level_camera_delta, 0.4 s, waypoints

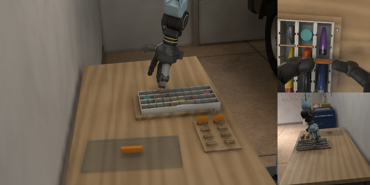R 40 652 1646, -28 96 -2, -7 0 100, 33, tips 0 -30 158, 30 111 167, 0 26 160, -30 111 168. Camera 723, -3 38 92, 100 7 0

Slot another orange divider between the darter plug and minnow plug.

R500506498500500500485t500502499m500497499r500500500
